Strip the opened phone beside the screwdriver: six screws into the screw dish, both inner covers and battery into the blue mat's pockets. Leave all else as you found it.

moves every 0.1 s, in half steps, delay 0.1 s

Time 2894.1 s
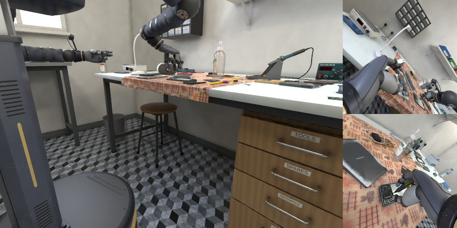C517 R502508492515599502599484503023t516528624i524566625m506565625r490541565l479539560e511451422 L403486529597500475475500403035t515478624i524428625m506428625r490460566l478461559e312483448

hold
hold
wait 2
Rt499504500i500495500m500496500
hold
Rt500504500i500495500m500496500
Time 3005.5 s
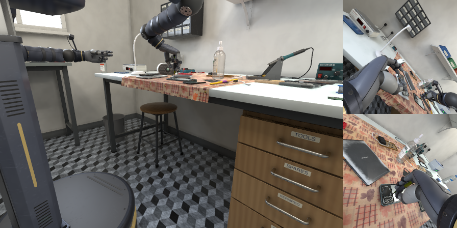C517 R502507492516599503597484517004t514536624i524556626m506554625r490541560l478540554e514448420 L403486529597500475475500403035t515478624i524428625m506428625r490460566l478461559e312483448

R500506500r500500501
R500506500t500504499
Ri499496498m500498499
Rt500507498i499495498m500497499r500500499l500500499
Rr499501498l500501498
hold
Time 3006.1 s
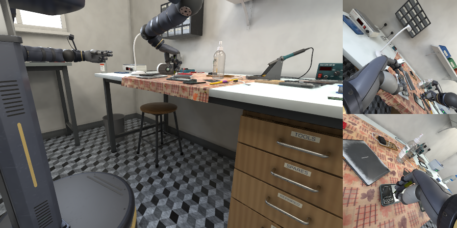C517 R502508492516599504597484517004t514536624i524556626m506553625r490541560l479540555e514448420 L403486529597500475475500403035t515478624i524428625m506428625r490460566l478461559e312483448

Rt500507498r500501498l500501498
Rr500501498
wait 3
R500498500
R500496500t500506499e503492502
Ri499496499
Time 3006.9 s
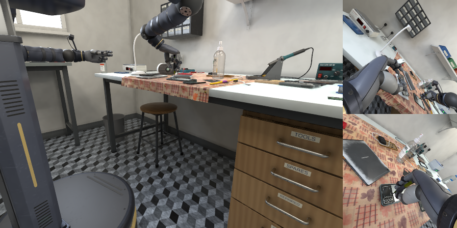C517 R502508492515599503597484517003t514536624i525556626m506553625r490543557l478541552e514448420 L403486529597500475475500403035t515478624i524428625m506428625r490460566l478461559e312483448

R501498498
Rt500504499i499497499m500498499r500499501l500500501
Rt500503499r500499502
R500502500t500502499m500499499r500499503l501499502
R500506500t500502499i499497499r500499503l501499503
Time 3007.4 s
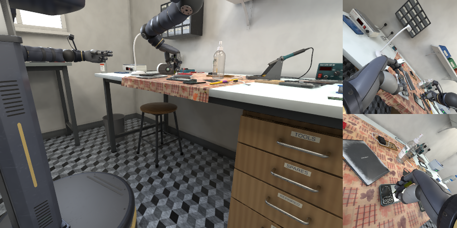C517 R503507492516599503597484517004t514536625i525556626m506554626r490542559l478541553e514447420 L403486529597500475475500403035t515478624i524428625m506428625r490460566l478461559e312483448

Rt500502499r500499503
Ri499498499l500499502
Rt500504499i499496499
Rt501507498i498495498m500497499r500501499l500500499
Rt501509497i498494498m500496498r500501497l501501498
hold
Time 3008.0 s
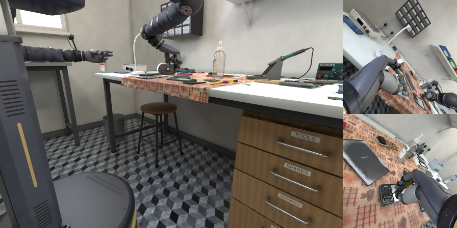C517 R503508492516599504597484517004t514536624i524556626m506554625r490541561l478540556e514448420 L403486529597500475475500403035t515478624i524428625m506428625r490460566l478461559e312483448

Rt501508498r500500497l501501498
Rr500501497l500500498
Rt501509498i499493498l500500498
Rt500508497i499494498l500501498
Rt500506498i499495498m500497499r499501499
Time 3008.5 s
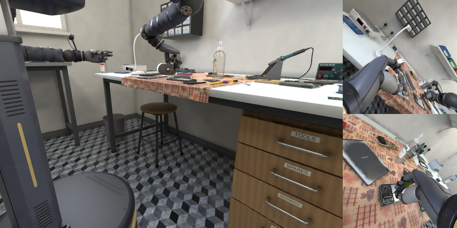C517 R503508492516599504597484517003t515537624i525556626m506553625r490542557l479541552e514448420 L403486529597500475475500403035t515478624i524428625m506428625r490460566l478461559e312483448

Rt500504499i498496499m500498500
Rm500498499r500500501l500500501
Ri499496499
Rt500504499i499497499m500499499r500499502l500499502
Rt500502499r500499502l501499502
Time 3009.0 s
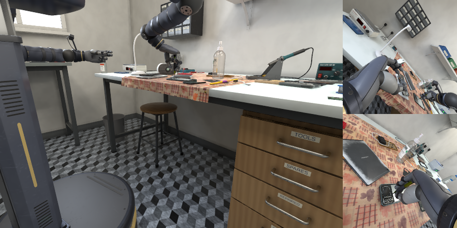C517 R503508492516599504597484517004t514536624i525556626m506554625r490542558l478541552e514448420 L403486529597500475475500403035t515478624i524428625m506428625r490460566l478461559e312483448

R500504500m500499500r500499503l501499503
R500506500r500499503
Rt500503499l500499502
R500506500t501506498i499495498m500498499
R500506500500498500500r500501499l500500499
Rt501507498m500497498r500501498l501501498
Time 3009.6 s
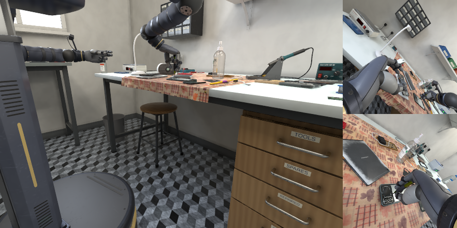C517 R503508492516599504597484517004t514536624i524556626m506554625r490541562l478540556e514448420 L403486529597500475475500403035t515478624i524428625m506428625r490460566l478461559e312483448

Rt501509497i498494498m500496498r500500497
Rt501512497i498493498m500495498r500501497l501501498
Rt501513496i498492497l500500498
Rt501512496r500501498l500500498
Rt501510497i498494498m500496498r499501498l500501498
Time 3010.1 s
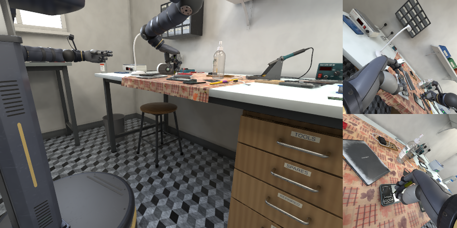C517 R503508492516599504597484518003t514537624i524556626m506553625r490542558l479541553e514448420 L403486529597500475475500403035t515478624i524428625m506428625r490460566l478461559e312483448

Rt501507498i499495498m500497498
Rt501506499i499496499m500497499
Rt500505499m500498499
Rt500505499i499497499r500499501l500499501
Rt500504499m500498499
Rt500502500i499499500m500499500r500500501l500500501
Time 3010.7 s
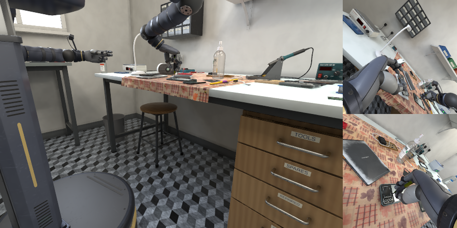C517 R502508492516599504597484518004t514536624i525556626m506554625r490542557l478541552e514448420 L403486529597500475475500403035t515478624i524428625m506428625r490460566l478461559e312483448

Rt500499500i500501500m500501500r500501499l500501499
Rt500498500i500502500m500502500
Rt500497500i500503500m500503500
Rt500496500i500504500m500504500
Rt501492500i500509500m500512500r500498502l501498502
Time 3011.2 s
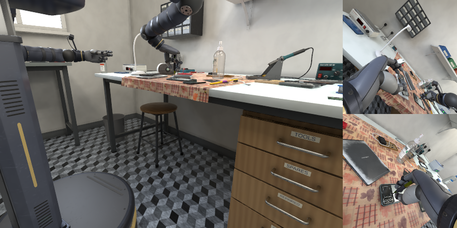C517 R503508492516599504597484518009t514533625i525559626m506556625r490543556l478542551e514448420 L403486529597500475475500403035t515478624i524428625m506428625r490460566l478461559e312483448

Rt501495500i499507500m500512500r500499504l500499503
R501506498i499504499m500508500r500497505l500499504
Rm500501500r500499506l501499503
Rl502498504
R500508500499508502500r500501503l501499503
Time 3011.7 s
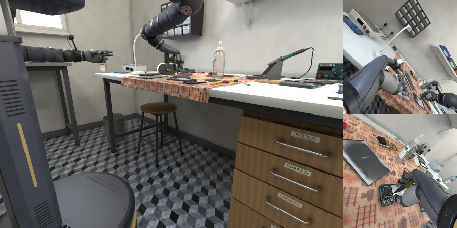C517 R503508492516599504597484518024t515528625i524566625m506567625r490540563l478540555e514448420 L403486529597500475475500403035t515478624i524428625m506428625r490460566l478461559e312483448

R501508498499518502500r500500502l500500503
R498508499499524502500r500500502l500500502
R500510500500526500500
R500510500500518500500
hold
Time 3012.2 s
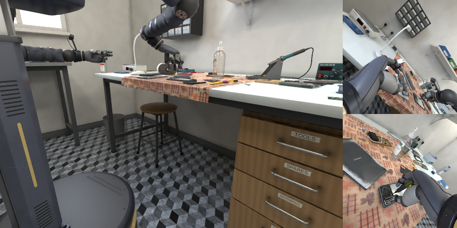C517 R502508492516599502599484500023t515528625i524566625m506566625r490540566l479539559e511450423 L403486529597500475475500403035t515478624i524428625m506428625r490460566l478461559e312483448

hold
hold
hold
hold
hold
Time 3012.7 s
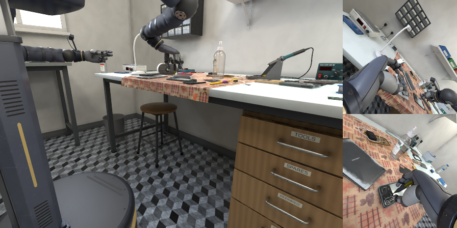C517 R503508492516599502599484498023t515528625i524566625m506566625r490540566l479539559e510450423 L403486529597500475475500403035t515478624i524428625m506428625r490460566l478461559e312483448

hold
hold
hold
hold
hold
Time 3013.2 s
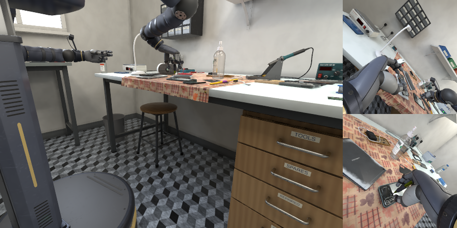C517 R503508492516599502599484498023t515528625i524566625m506566625r490540566l479539559e510450423 L403486529597500475475500403035t515478624i524428625m506428625r490460566l478461559e312483448

hold
hold
hold
R498508499t500506500i500496500m500495500
hold
Rt500506500i500495500m500495500
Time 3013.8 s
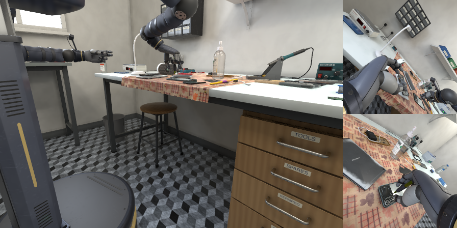C517 R502508492516599502599484498021t515529625i524565625m506565625r490540566l479539559e510451423 L403486529597500475475500403035t515478624i524428625m506428625r490460566l478461559e312483448

Rt500505500i500495500m500495500
R501512498t500505500i500495500m500495500
R501514498i500495500m500496500
R500516496t500505498i499498499m500499499
R500518496t501511496i499496498m500497498r500500498l500501498
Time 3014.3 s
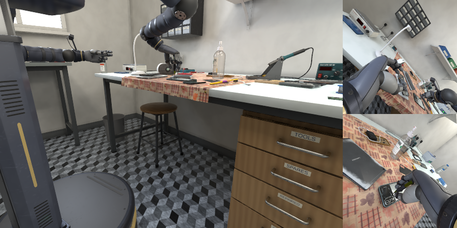C517 R502508492516599502599484498007t515536625i524559626m506557625r490540566l479539559e510451423 L403486529597500475475500403035t515478624i524428625m506428625r490460566l478461559e312483448

R502520497t502516494i498494497m500494497r500500497l501500497
Rt502516494i499492497m500494497l501500497
R502520497496496502500t502516494r500500497l501501498
R502520497496492502500t502517493i498491497m499494497r500500497l501501498
R502520497497488501500t502517493l500500498
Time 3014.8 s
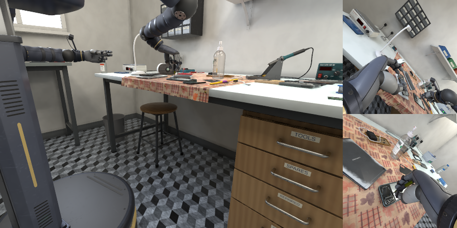C517 R502508492516599502599484500004t515538624i524558625m506556624r490540563l479539556e510451423 L403486529597500475475500403035t515478624i524428625m506428625r490460566l478461559e312483448

R503520495497484501500r500500497l500500498e511494486
R503520495499480502500e515490484
R504520493499476502500r500501497l500501498
R504520493497472501500
R503520495497470501500
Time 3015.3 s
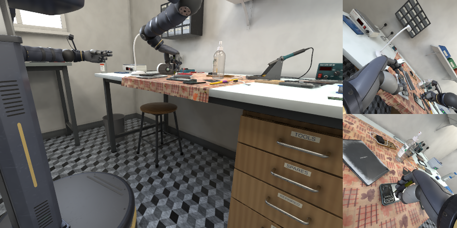C517 R502508491516599505597484516002t515539624i523559625m505554623r490540559l479540553e514448420 L403486529597500475475500403035t515478624i524428625m506428625r490460566l478461559e312483448

R503520495497468501500r500501498l500501499
R504520493497466501500
R504520493497466501500
R504520493496466502500r500501499l500500499
R503520495496466502500e519482470
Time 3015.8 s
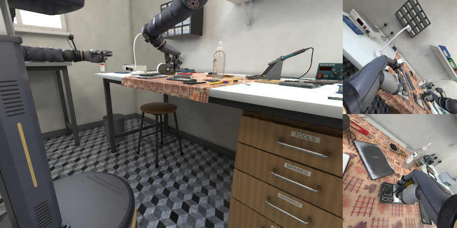C517 R502508491514599509588483544002t515539624i523559625m505553623r490542556l478542551e519445412 L403486529597500475475500403035t515478624i524428625m506428625r490460566l478461559e312483448

R503520495497466501500
R503520495497464501500
R503520495497464501500
R504520493499466502500
R505520496498466503500
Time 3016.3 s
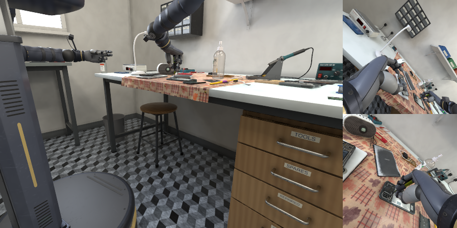C517 R502508491511599513569483570002t515539624i523559625m505553623r490543556l478541551e524440404 L403486529597500475475500403035t515478624i524428625m506428625r490460566l478461559e312483448

R505520496496466502500
R505520496497466501500e510482478
R503520495497466501500
R505520496497466501500
R504520498497466501500
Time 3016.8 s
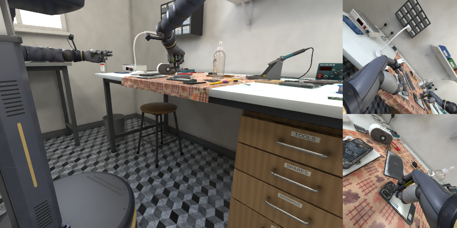C517 R503508490506599515543483589002t516539624i523559625m505553623r490543556l478541551e527434396 L403486529597500475475500403035t515478624i524428625m506428625r490460566l478461559e312483448

R504520498499468502500
R504518498499472502500
R502516497497476501500
R501516498497478501500
R501514498497480501500t499517494
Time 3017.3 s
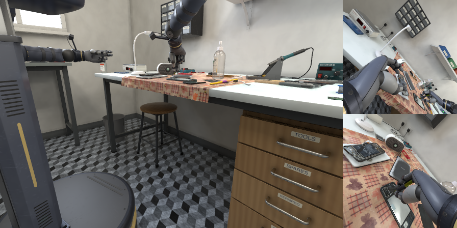C517 R503508490502599517517483597002t517539624i523559625m505552623r490543556l478541551e529430393 L403486529597500475475500403035t515478624i524428625m506428625r490460566l478461559e312483448

R503514499499484502500
R503512499499490502500
Rt498517493m501499499
hold
hold
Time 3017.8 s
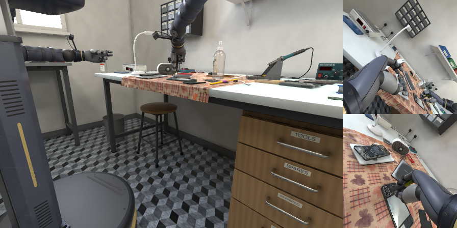C517 R503508490500599516506484598001t517539624i523559625m505552623r490543556l478541551e529427393 L403486529597500475475500403035t515478624i524428625m506428625r490460566l478461559e312483448

hold
hold
hold
R500512500497498501500t498512496i499492498m500499500
R500510500t499504499i500497499
R500508500t500499500i500501500m500501500
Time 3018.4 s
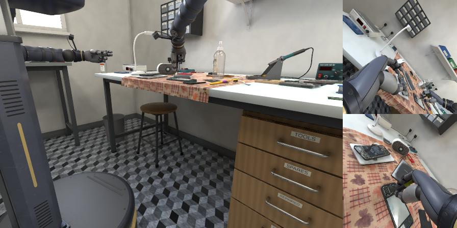C517 R503508490500599516505484599002t517539624i524559626m506552623r490543556l478541551e529426394 L403486529597500475475500403035t515478624i524428625m506428625r490460566l478461559e312483448

Rt500498500i499502500m500502500
R498508499500502500500t500497500i499503500m500504500
R498508499500518500500t500496500i500504500m500505500e497516501
R497508498499538502500t499492499i500506499m501511501r500500503l500499504
R496508500499558502500t498493500i500503500m501512502r500499504l500499503
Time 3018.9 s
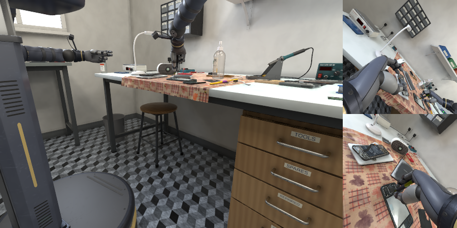C517 R504508491501599516511484598009t517535624i523563626m506556623r490543556l478541551e529427394 L403486529597500475475500403035t515478624i524428625m506428625r490460566l478461559e312483448

R496508500500572500500m501511502r500498507l501498506
R496508500500578500500m500503501r500499504l501500503e477544554
R496508502498580499500m500499501r500500504l500500503
R496508502498580499500r500500502l500500502
R496508502497580501500r500500502
